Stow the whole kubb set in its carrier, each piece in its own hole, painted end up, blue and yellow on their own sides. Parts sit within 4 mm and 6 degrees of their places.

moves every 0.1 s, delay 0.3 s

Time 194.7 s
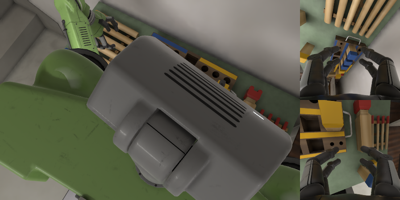C572 R561765323534594496579470446053t518466646i518534646m482534646r482466646e548702248 L455744395537593507517486597052t519534646i518466646m482466646r482534646e455704319

R535507454479505524500
R532505449482504524500
R527505445485504523500
R520507446489503520500
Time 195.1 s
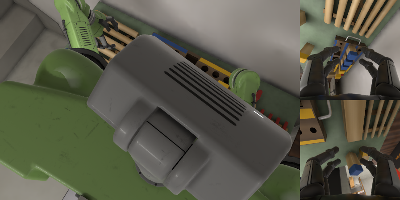C572 R576769305496590457584479450053t518466646i518534646m482534646r482466646e555695262 L455744395537593507517486598052t519534646i518466646m482466646r482534646e455704319

R514511452492503515500
R507516464495502510500
R501520479497500504500
R498517490
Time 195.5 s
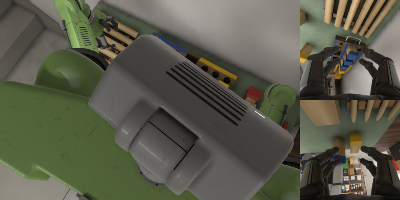C572 R585771286470577443586495449053t518466646i518534646m482534646r482466646e563692265 L455744395536593507517486597052t519534646i518466646m482466646r482534646e455704319

hold
hold
hold
hold
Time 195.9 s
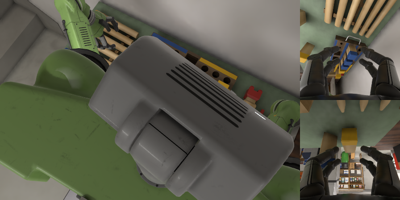C572 R586778276463570440585500448053t518466646i518534646m482534646r482466646e565695264 L455744395536593507517486597052t519534646i518466646m482466646r482534646e455704319

R498507496t500496500i500504500m500504500r500495500
R497515494
R496521493
R495523492
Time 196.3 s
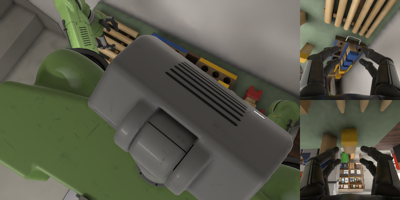C572 R586779276463571440585500448053t518466646i518534646m482534646r482466646e565696264 L455744395536593507517486597052t519534646i518466646m482466647r482534646e455704319

R495523492
R496521492
R497516495
R498511496
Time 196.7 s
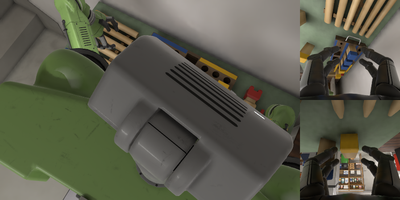C572 R584788273463570439585500448060t518462646i518538646m482538646r482462646e565702263 L455744395536593507517486598052t519534646i518466646m482466646r482534646e455704319

R499505498
hold
hold
R500500499
